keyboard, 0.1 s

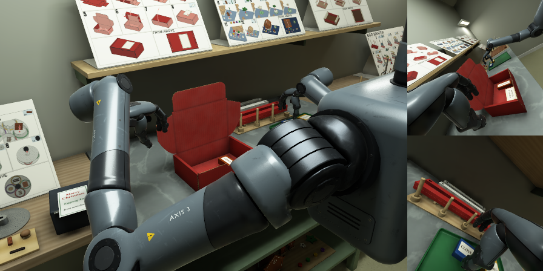R 332 484 1231, -8 98 19, -39 -20 90, 70, tips 17 4 124, 28 90 125, 6 91 124, -13 40 67. L -151 352 770, 18 94 30, -50 35 -79, 45, tips 17 -16 124, 26 -78 125, 6 -78 125, -13 -40 67. Base. Camera 555, -2 42 91, 100 5 0

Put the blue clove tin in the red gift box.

R> f6 s1 x7 thumb 0 3 0 index 0 -2 0
